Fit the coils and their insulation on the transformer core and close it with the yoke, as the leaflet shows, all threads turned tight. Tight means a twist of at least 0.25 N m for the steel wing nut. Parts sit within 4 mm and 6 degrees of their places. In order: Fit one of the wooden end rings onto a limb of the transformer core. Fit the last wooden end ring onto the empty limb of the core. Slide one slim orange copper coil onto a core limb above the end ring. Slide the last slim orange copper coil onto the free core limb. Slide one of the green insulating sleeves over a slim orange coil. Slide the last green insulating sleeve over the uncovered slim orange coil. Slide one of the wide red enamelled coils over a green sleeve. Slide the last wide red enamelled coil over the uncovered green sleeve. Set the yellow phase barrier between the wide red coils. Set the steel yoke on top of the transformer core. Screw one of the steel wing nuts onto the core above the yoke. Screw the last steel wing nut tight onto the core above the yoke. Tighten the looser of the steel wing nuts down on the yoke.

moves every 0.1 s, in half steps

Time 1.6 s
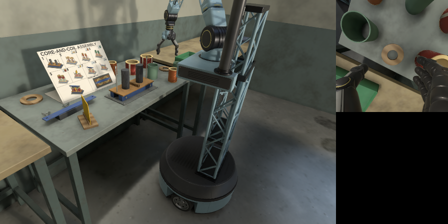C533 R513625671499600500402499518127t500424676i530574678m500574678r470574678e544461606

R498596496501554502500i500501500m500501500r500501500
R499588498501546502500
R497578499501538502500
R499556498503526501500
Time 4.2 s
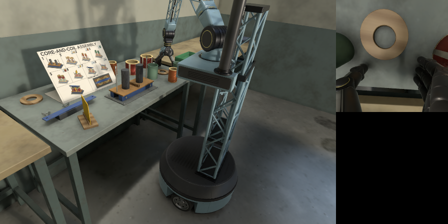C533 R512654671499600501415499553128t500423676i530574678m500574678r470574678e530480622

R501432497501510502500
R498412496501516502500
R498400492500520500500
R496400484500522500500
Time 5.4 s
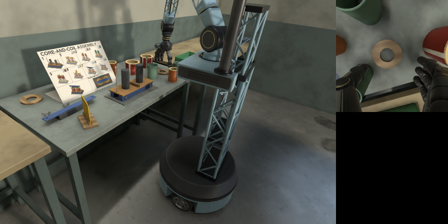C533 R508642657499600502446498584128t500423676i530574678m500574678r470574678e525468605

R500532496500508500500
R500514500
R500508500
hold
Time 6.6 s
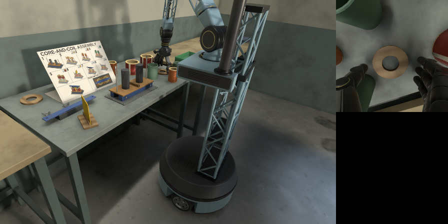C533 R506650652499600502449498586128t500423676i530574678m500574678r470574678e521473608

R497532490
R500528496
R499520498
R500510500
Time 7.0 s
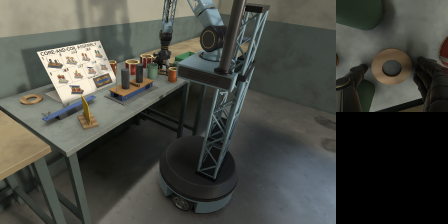C533 R506655651500600501449499586128t500423676i530574678m500574678r470574678e519477612

R499506498
R499506498501500502500
hold
hold
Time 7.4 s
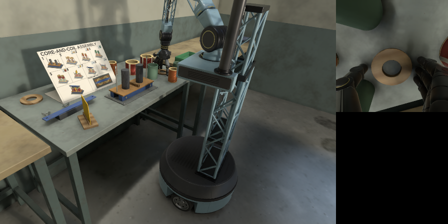C533 R506655651500600500449500586128t500423676i530574678m500574678r470574678e519477612

Rt500503500i500499500m500499500r500499500
Rt500506500i500496500m500496500r500496500
Rt500510500i500492500m500492500r500492500
Rt500513501i500490500m500490500r500490500
Rt500512501i500489500m500489500r500489500
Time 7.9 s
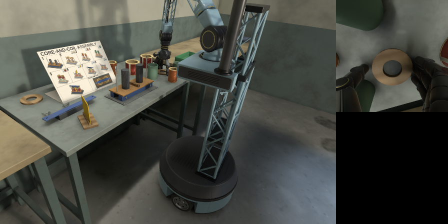C533 R506655651500600500449499586116t500427675i530567678m500567678r470566678e520477612

Rt500511501i500489500m500489500r500489500
Rt500510501i500490500m500490500r500495500
Rt500510501i500495500m500495500r500495500
Rt500501501i500501500m500499500r500499500
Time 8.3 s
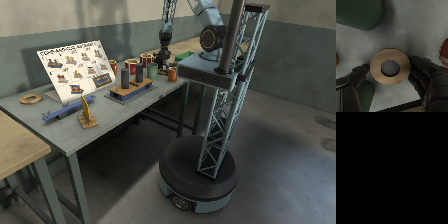C533 R506655651500600501449499586108t500430675i530558678m500561678r470560678e520477612

Rt500504501i500500501m500498500r500498500
Rt500508501i500498500m500495500r500496500
Rt500511501i500496500m500493500r500496500
R500504500r500496500
R500498500t500514501i500493500m500489500r500494500
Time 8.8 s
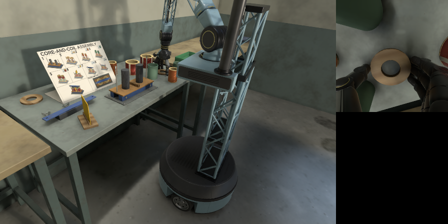C533 R506655651499600501449499586107t500431676i530557678m500561678r470556678e520477612

R500488500t500514501m500488500r500494500
R498466496i500494500m500487500r500494500
R495440491
R492416484e509442430
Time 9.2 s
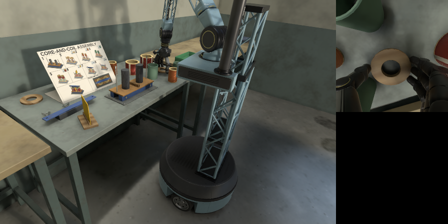C533 R505649651499600502449498586106t500432676i530554678m500561678r470554678e521472607

R489402474500502500500e512434413
R481396463e518432403
R478398453e523436400
R473404442e525442400
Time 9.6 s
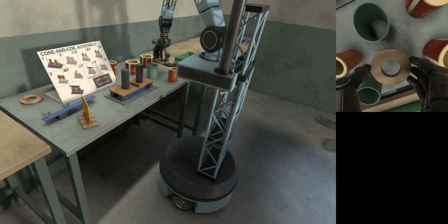C533 R502627643498600502450497586106t500432676i530554678m500561678r470554678e526457587

R467410431e528448400
R463418423497500499500e530456406
R460426417e537462414
R460434413
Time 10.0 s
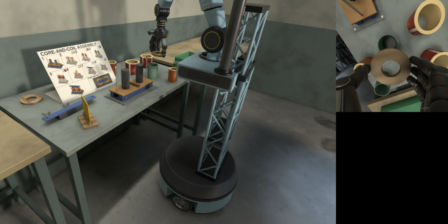C533 R494609628499600502450498586106t500432676i530554678m500561678r470554678e533447567

R458440409
R453448405
R452454401497500499500
R452460401
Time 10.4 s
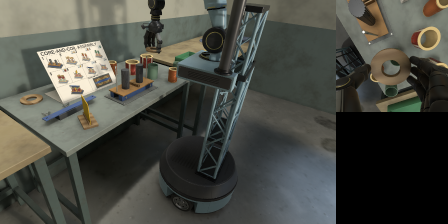C533 R485598608499600502450498586106t500432676i530554678m500561678r470554678e542442553

R451466399
R450476398
R449484396
R452498397
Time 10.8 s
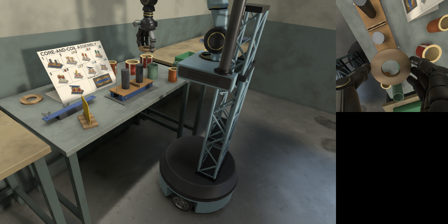C533 R475592589499600502450498587106t500432676i530554678m500561678r470554678e546440546

R454514402
R460534417
R467548436
R480556461
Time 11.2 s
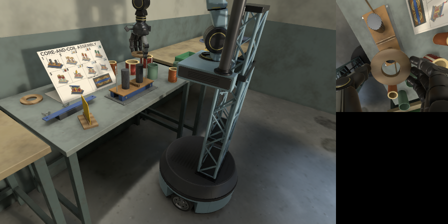C533 R465598568500600502450498586106t500432676i530554678m500561678r470554678e539442542

R490554480
R497538495498502501500
R502520499
R502508499498500501500
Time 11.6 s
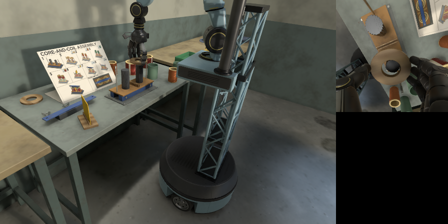C533 R464607565500600501451499587106t500432676i530554678m500561678r470554678e531444543

R500504500
hold
R501500502
hold
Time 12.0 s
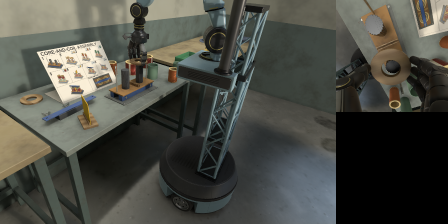C533 R464607565500600501450499587106t500432676i530554678m500561678r470554678e530445543

hold
R500502500
R498504501
R496510502499500498500
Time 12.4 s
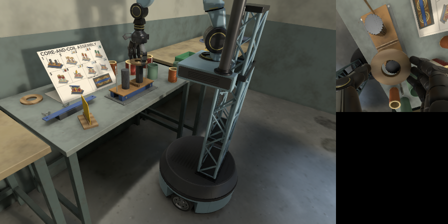C533 R464608565500600501450499587106t500432676i530554678m500561678r470554678e530445543

R496514502
R498522501
R500530500502500499500
R499538503
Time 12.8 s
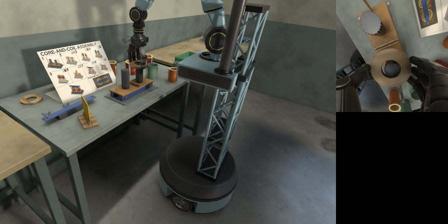C533 R463613565501600501450499587106t500432676i530553678m500561678r470554678e525447544

R499546503
R501558502
R500562500t500513500i500493500m500491500r500496500
R500564500t500501499i500505500m500505500r500505500
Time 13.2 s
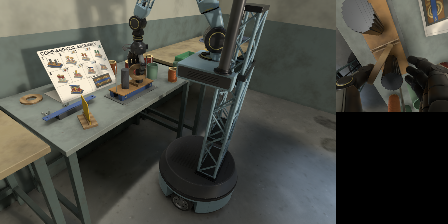C533 R463626566501600501450500587081t500445676i530549678m500549678r470549678e514452546

R500566500m500506500r500506500
R500552500
R502524499
hold
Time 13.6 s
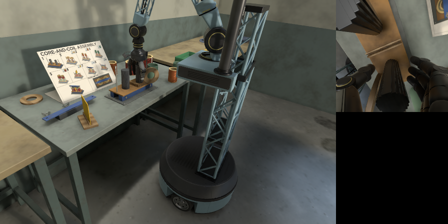C533 R463634566501600501450500587089t500442676i530555678m500555678r470555678e505458548

hold
R498500501
R500500500
hold
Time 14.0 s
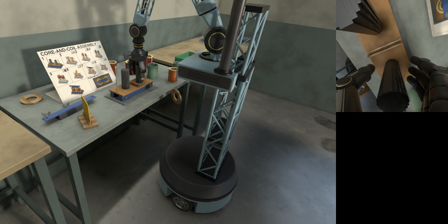C533 R463634566501600501450500587089t500442676i530555678m500555678r470555678e505458548

hold
hold
hold
hold
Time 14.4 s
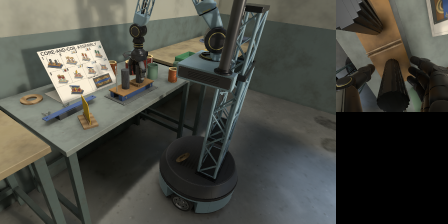C533 R463634566501600501450500587089t500442676i530555678m500555678r470555678e505458548

hold
hold
hold
hold
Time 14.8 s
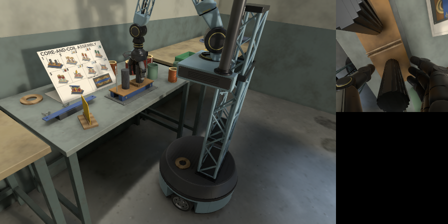C533 R463634566501600501450500587089t500442676i530555678m500555678r470555678e505458548

R500488500t500498500i500503500m500503500r500503500
R500474500t500494500i500506500m500507500r500507500
R503452501t500491500i500509500m500510500r500510500
R503434501t500488500i500511500m500511500r500511500
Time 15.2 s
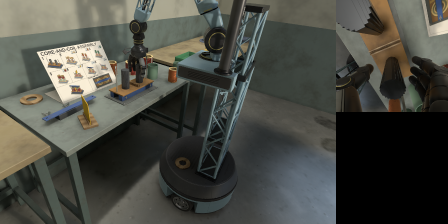C533 R463629566501600501450499587099t500438676i530560678m500561678r470561678e510454547

R504414500t500488500i500512500m500511500r500511500
R508404498500502500500t500488500i500512500m500512500r500511500
R516402492500506500500t500488500i500512500m500512500r500512500
R524406485499512498500t500490501i500509500m500510500r500510500
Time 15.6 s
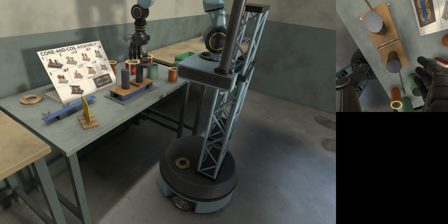C533 R466607565500600501453499588130t500423676i530577678m500577678r470576678e529445543

R534416478497516499500t500492500
R537430476497518499500t500494500
R531452482499514498500t500498500
R518472486499508498500
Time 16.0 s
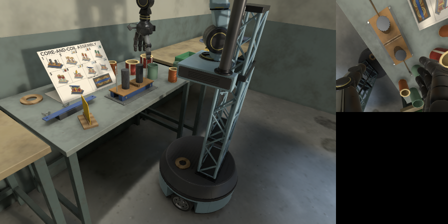C533 R473593560500600500463500593141t500417676i530580678m500581678r470581678e549439540

R508488494500504500500
R505494497
hold
R499500498499500498500
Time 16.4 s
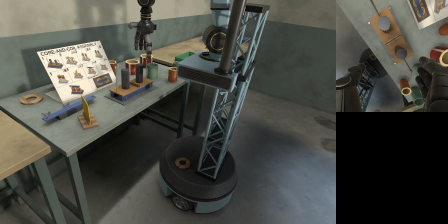C533 R473592560500600500464500593141t500417676i530580678m500581678r470581678e552439540

R500500500
hold
hold
hold
B500500501
